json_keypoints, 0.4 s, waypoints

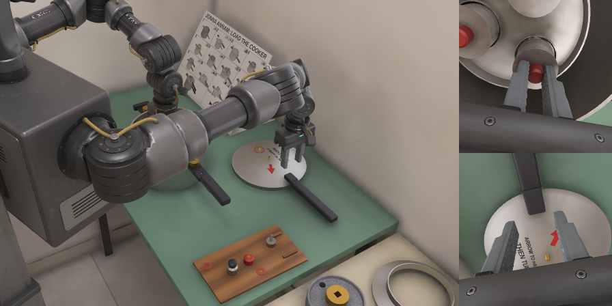R 669 -269 89, 1 0 -100, -95 31 -1, 42. L 457 21 131, 0 0 -100, -7 -100 0, 16. Base. Camera -327 -790 988, 63 47 -62, 62 -78 3
{"right": {"points": [668.7, -268.8, 209.1, 699.1, -278.5, 89.3, 639.6, -259.3, 88.9]}, "left": {"points": [456.6, 20.5, 250.5, 455.5, 2.5, 130.5, 458.0, 38.8, 130.6]}, "base": [0.0, 0.0, 0.000]}

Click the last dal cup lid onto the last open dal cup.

{"right": {"points": [668.8, -268.7, 209.0, 699.2, -278.3, 89.1, 639.7, -259.2, 88.8]}, "left": {"points": [457.1, 20.4, 242.3, 456.5, 10.4, 122.3, 457.9, 30.7, 122.3]}, "base": [0.1, 0.0, 0.000]}
